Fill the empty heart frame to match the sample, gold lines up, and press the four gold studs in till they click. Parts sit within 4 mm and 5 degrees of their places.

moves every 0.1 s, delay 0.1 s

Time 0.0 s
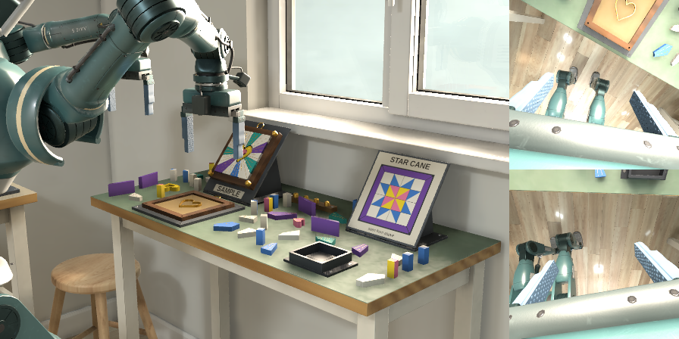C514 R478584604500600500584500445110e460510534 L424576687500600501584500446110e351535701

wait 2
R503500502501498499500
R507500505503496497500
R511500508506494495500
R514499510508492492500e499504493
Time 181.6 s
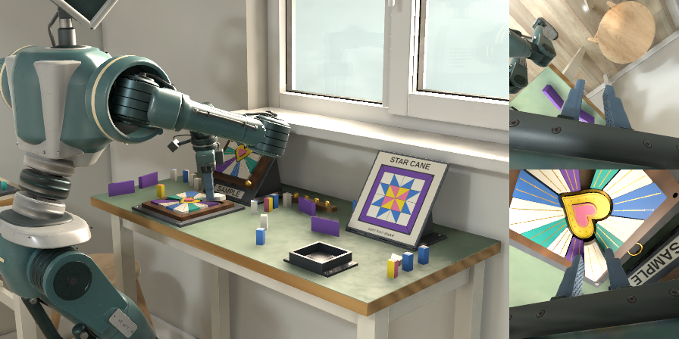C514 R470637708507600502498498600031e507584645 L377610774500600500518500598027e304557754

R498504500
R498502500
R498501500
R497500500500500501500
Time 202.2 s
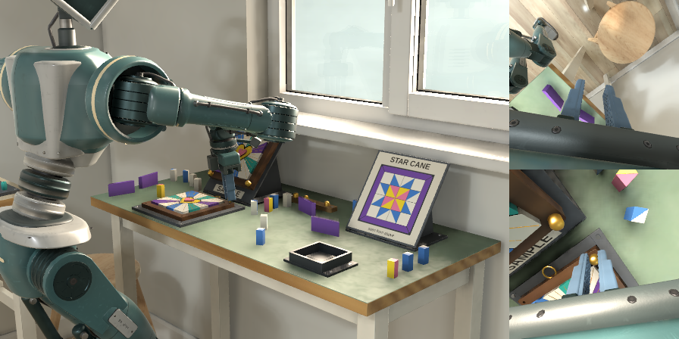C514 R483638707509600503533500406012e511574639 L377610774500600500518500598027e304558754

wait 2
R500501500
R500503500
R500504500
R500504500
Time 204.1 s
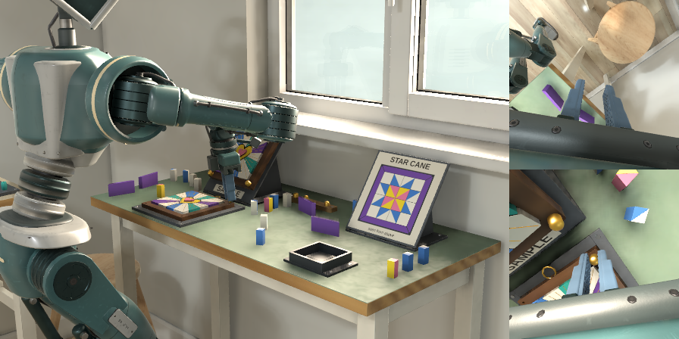C514 R483638707509600503533500406012e512574639 L377610774500600500518500598027e304557754

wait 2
R499500500
R499501500
R499503500
R500504500
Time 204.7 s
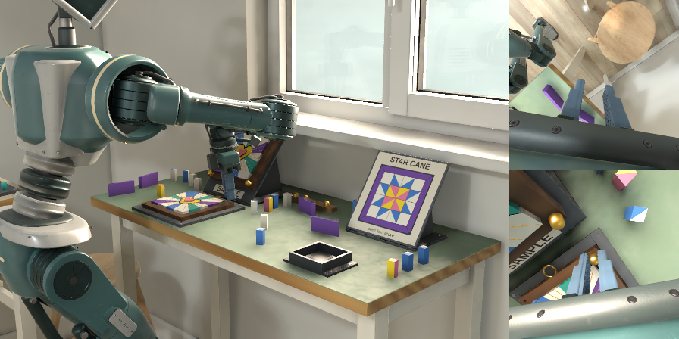C514 R483637707509600503533500405012e512573639 L377610774500600500518500598027e304557754

R500504500
R500504500
hold
R500502500
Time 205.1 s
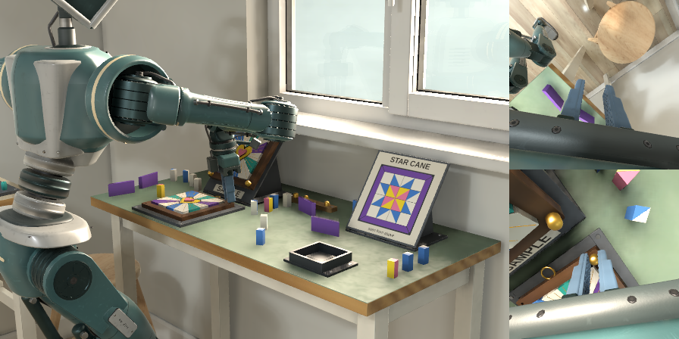C514 R483639707509600503533500405012e511574639 L377610774500600500518500598027e304557754

hold
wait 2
R500503500
R500505500
R500507500
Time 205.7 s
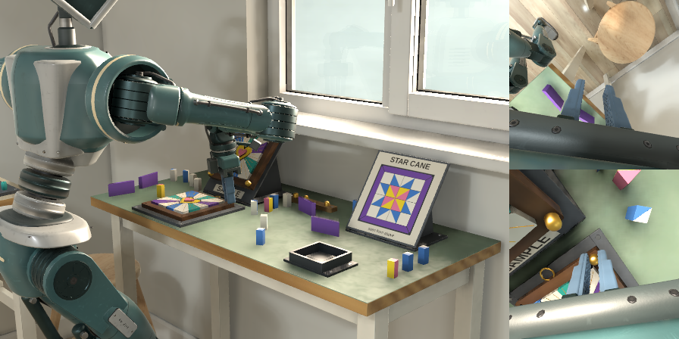C514 R483640707509600503533500405012e511574639 L377610774500600500518500598027e304557754

R500509500
R500510500
hold
R499509500
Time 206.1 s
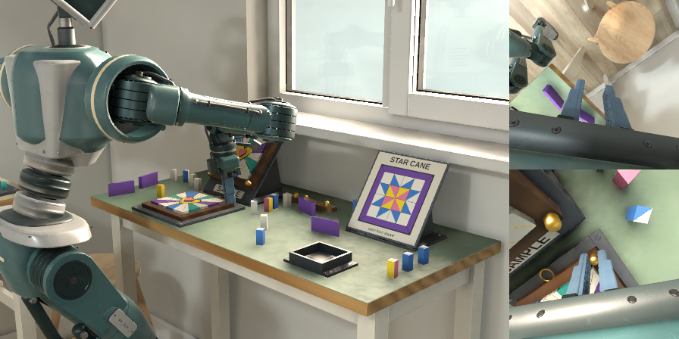C514 R483640707510599503533500405013e511575639 L377610774500600500518500598027e304557754

hold
R499507500
R499504500
R499502500
R499499500
R499498500
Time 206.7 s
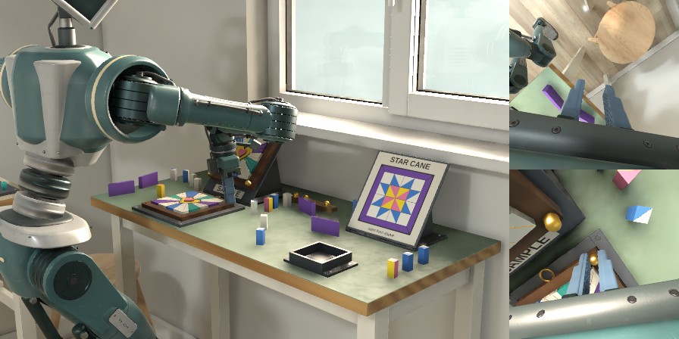C514 R483640707510599503533500405012e511575639 L377610774500600500518500598027e304557754

R499497500
hold
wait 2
R499500500
R499501500500500500510
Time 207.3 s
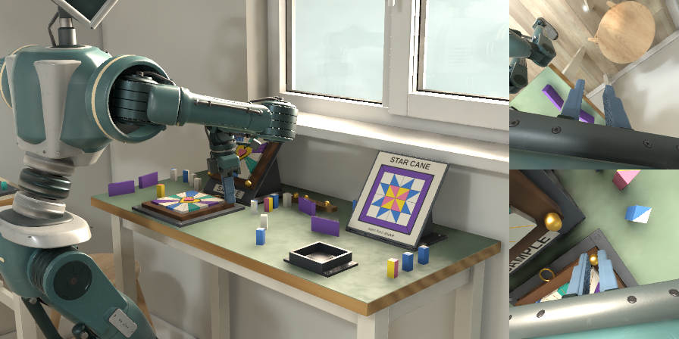C514 R483640707510599503533500405012e511574639 L377610774500600500518500598027e304557754

R499501500500500500507
hold
hold
hold
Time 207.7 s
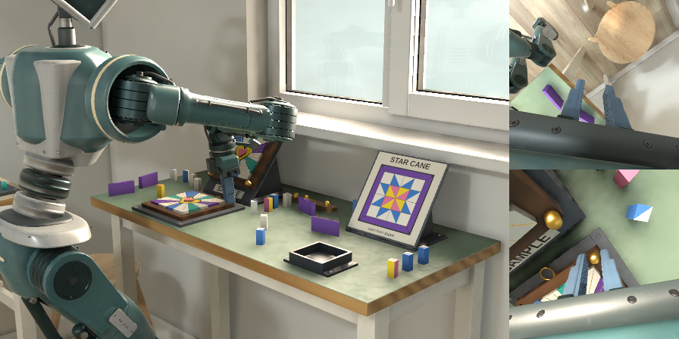C514 R483640707510599503533500406019e511574639 L377610774500600500518500598027e304557754

hold
R502494499
R506486497
R516480491
R529480485500500500503
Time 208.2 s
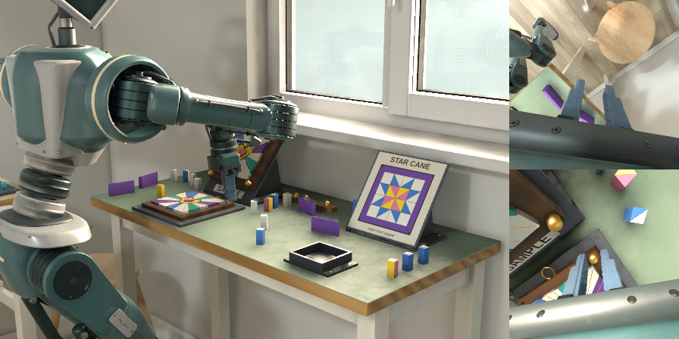C514 R484637706510599503533500406019e512573638 L377610774500600500518500598027e304557754

R544486484
R555494486
R562499497
R562500509
